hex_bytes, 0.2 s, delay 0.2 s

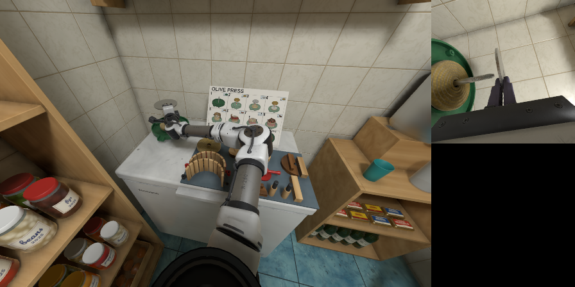R -262 365 716, -38 0 93, -1 -100 0, 5. Base. Head -8 41. Camera 548, 0 65 76, 100 0 0

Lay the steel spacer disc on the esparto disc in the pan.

8017897FF800800800FEF800800800800800
